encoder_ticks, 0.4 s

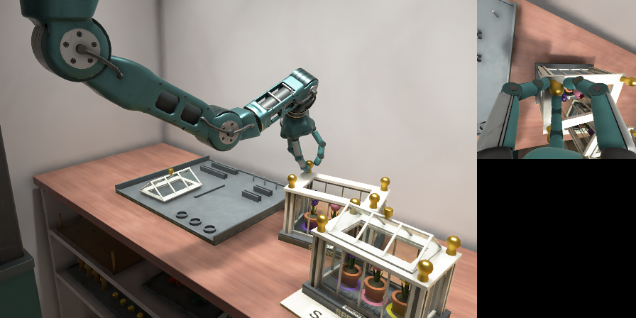R joints 11 52 62 27 -98 93, 684 -97 186, 23 -27 -93, -23 -95 22, 28, tips 0 -22 152, 19 11 153, -19 11 153. Torso joints 706. Base. Camera -224 -667 573, 69 64 -34, 69 -73 2
2169,2643,2757,2357,937,3109,28,0,-22,152,19,11,153,-19,11,153,706,0,0,2048

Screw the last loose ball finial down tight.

2220,2757,2509,2401,763,2547,28,0,-22,152,19,11,153,-19,11,153,706,0,0,2048
